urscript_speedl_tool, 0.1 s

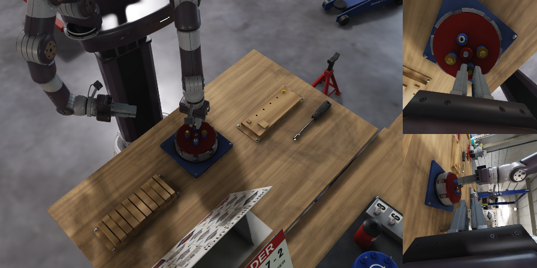R -264 1134 883, 98 19 -1, 19 -98 -2, 12. L -48 1215 887, 0 100 0, -92 0 39, 15. Base. Camera 2173, -2 82 57, 100 2 0

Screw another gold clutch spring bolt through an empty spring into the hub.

speedl(in_tool([0.000, 0.000, 0.000, 0.00, 0.00, 0.00]), a=5) # right
rq_move(222) # right
speedl(in_tool([0.000, 0.000, 0.000, -0.02, -0.02, -0.03]), a=5) # left
rq_move(255) # left
set_base([0.000, 0.000, 0.00])
